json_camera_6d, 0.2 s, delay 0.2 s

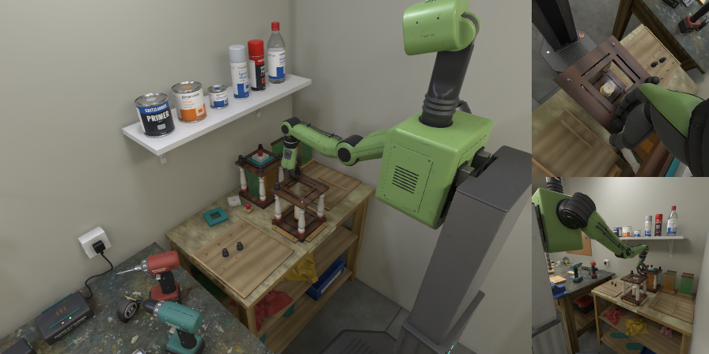R 139 -33 1452, 35 38 86, -43 88 -21, 37, tips 15 21 124, 23 73 125, 7 73 125, -10 40 66. Base. Camera 1067, -5 -81 -58
{"arm": {"position": [0.139, -0.033, 1.452], "rotation": [0.831, 0.295, -0.471, -0.431, 0.877, -0.211], "gripper": 0.037, "thumb": [0.015, 0.021, 0.124], "index": [0.023, 0.073, 0.125], "middle": [0.007, 0.073, 0.125], "ring": [-0.010, 0.040, 0.066]}, "base": [0.000, 0.000, 0.000]}

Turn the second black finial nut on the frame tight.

{"arm": {"position": [0.143, -0.034, 1.454], "rotation": [0.956, -0.192, 0.221, 0.257, 0.911, -0.323], "gripper": 0.038, "thumb": [0.015, 0.020, 0.125], "index": [0.024, 0.073, 0.125], "middle": [0.007, 0.073, 0.125], "ring": [-0.010, 0.040, 0.065]}, "base": [0.000, 0.000, 0.000]}
